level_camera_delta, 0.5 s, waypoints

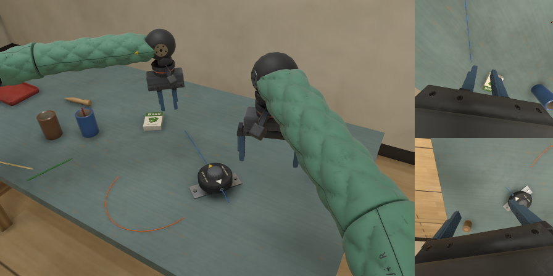R 111 527 588, 0 100 0, -97 0 24, 110. L -157 602 945, 0 100 0, -99 0 -15, 30. Camera 742, -3 62 79, 100 5 0

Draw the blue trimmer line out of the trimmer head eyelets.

R500500500500500500500 L548594516500476500500
